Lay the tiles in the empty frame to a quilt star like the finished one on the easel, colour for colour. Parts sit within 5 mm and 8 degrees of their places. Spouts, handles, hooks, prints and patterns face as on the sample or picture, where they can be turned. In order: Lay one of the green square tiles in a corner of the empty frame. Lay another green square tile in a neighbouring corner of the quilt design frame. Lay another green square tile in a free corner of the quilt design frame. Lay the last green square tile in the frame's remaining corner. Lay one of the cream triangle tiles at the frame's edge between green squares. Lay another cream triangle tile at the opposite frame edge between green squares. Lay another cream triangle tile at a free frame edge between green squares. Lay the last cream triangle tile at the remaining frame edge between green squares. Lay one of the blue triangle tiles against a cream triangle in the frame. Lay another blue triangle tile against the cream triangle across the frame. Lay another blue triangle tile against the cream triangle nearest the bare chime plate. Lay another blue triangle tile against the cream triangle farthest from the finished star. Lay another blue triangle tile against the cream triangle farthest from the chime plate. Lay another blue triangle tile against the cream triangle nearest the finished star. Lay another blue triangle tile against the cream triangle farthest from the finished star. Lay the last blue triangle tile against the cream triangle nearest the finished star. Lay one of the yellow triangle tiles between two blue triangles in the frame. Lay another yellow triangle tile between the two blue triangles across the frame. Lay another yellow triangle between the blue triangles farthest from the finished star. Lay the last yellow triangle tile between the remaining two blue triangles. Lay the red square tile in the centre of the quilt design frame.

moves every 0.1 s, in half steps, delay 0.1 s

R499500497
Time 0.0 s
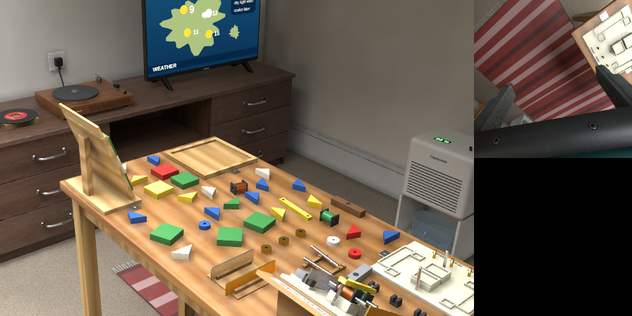C525 R661604490500600500405500470110

R499500497 B500499501
B500495505
B501490511
B501484517
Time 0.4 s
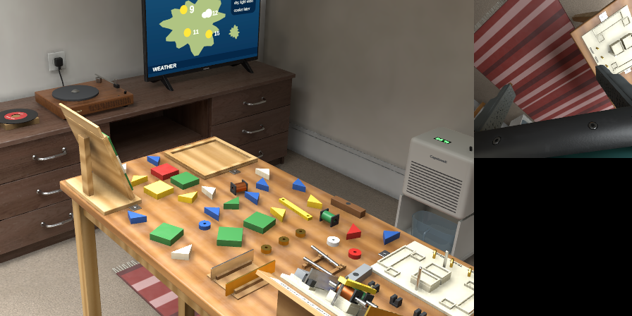C525 R660603490500600500405500469110

B502478522
B502472527
B503467532
B503463537
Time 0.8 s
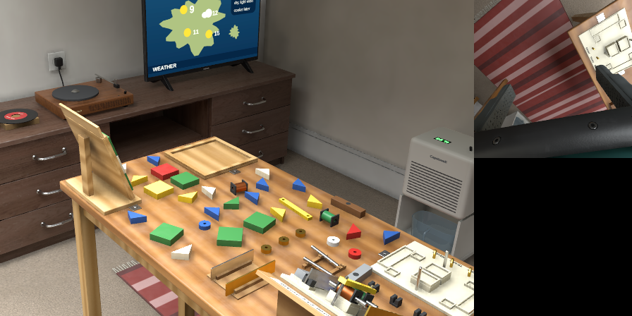C525 R658603493500600501408500461110

B503461543
B503458548
B504455553
B505450557
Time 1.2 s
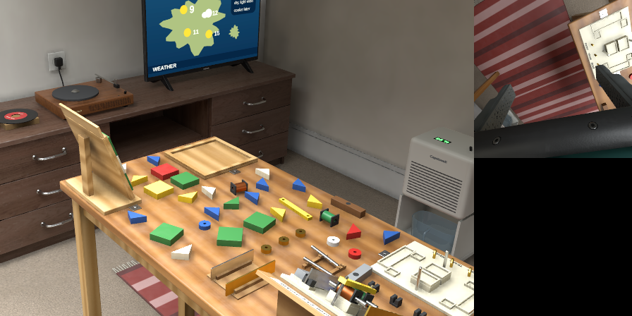C525 R653603500500600500414500449110

B505446561
B505442564
B506439568
B507436571
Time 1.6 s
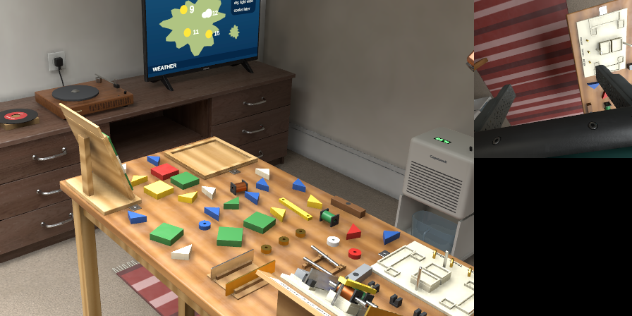C525 R645603507500600500425500433110

B508433574
B508431576
B508429578
B508427580
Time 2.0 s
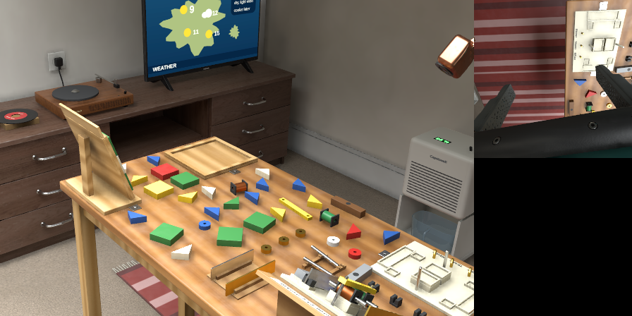C525 R633603513500600500442500418110

B508425581
B509425582
B509424583
B509424584
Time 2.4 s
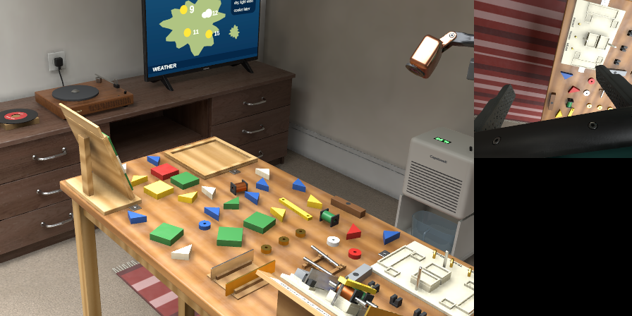C525 R620603517500600500464500407110

B508424584
B507423582
B511425584
B513426583
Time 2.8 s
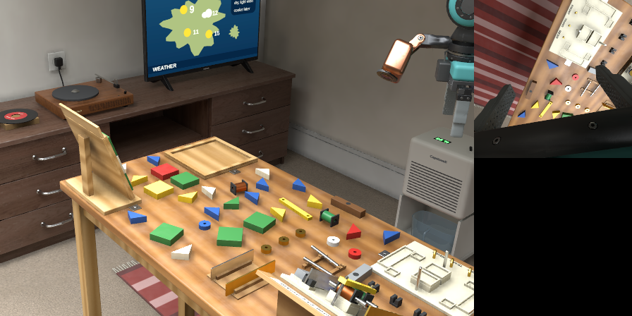C525 R604604517501600500488501401110

B510427579
B508430577
B507433574
B507435572
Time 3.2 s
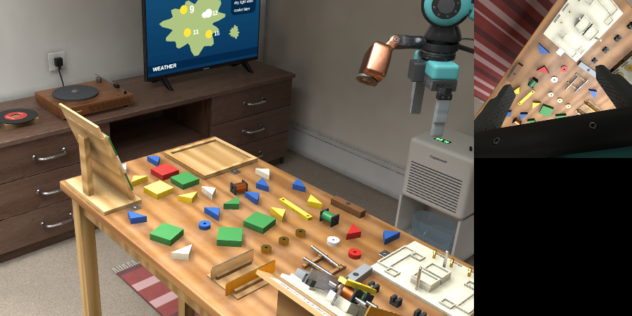C525 R594603515500600500508500400110

B507438569
B506441566
B506443562
B506445558
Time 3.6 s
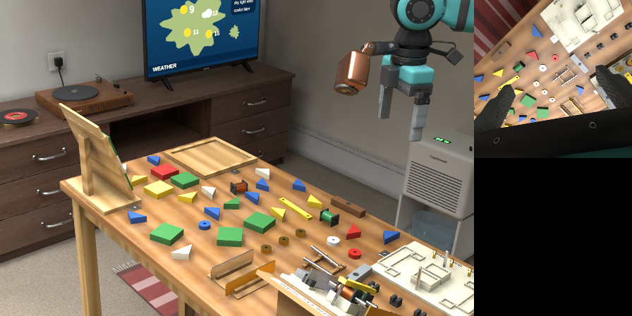C525 R580604511501600500530500405110

B504451554
B503455550
B503460545
B503464540
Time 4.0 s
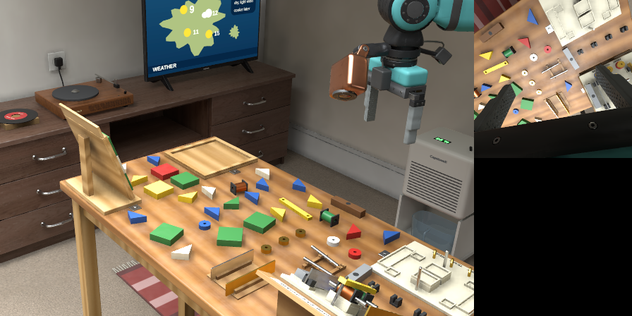C525 R574604505500600500544500410110

B502468535
B501472530
B501478525
B501483519
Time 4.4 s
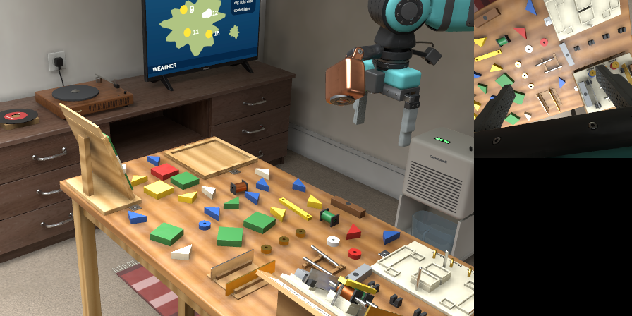C525 R570604502500600500552500415110

B501488514
B501492508
B500496503
B500493500
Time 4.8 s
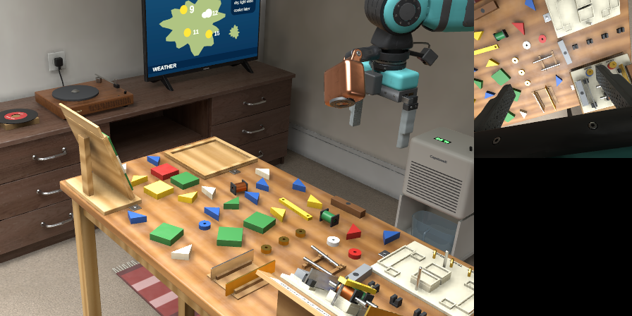C525 R568604500500600500555500416110

B501485500
B501475500
B501465500
B502456500
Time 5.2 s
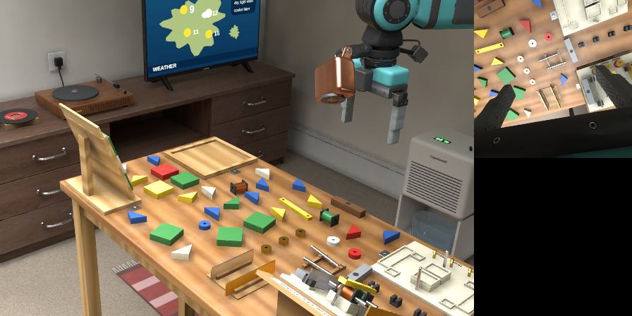C525 R563604508500600500555500416110

B502449501
B502443501
B503438500
B503433500
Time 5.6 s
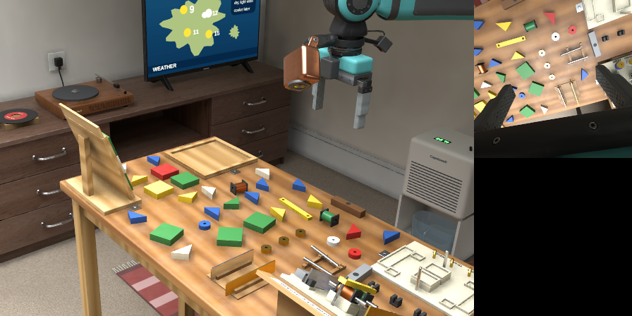C525 R549604527500600500555500416110

B503431500
B503430501
B503430501
B503432500
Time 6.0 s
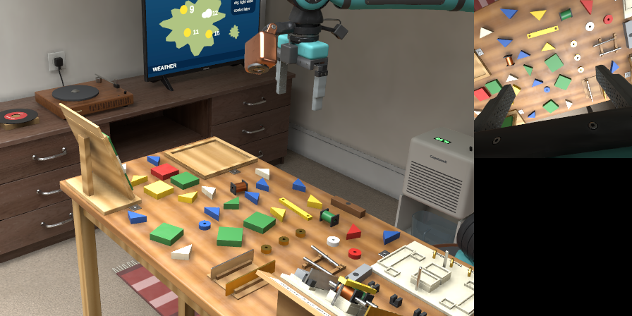C525 R534604548500600500555500416110

B502435500
B502440500
B502446501
B502453500
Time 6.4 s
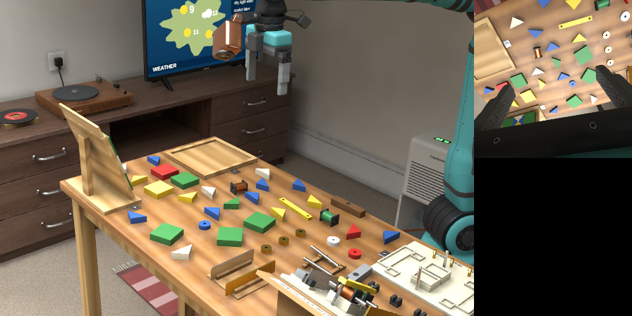C525 R517604573500600500555500416110

B502460500
B502469500
B501479500
B500489500
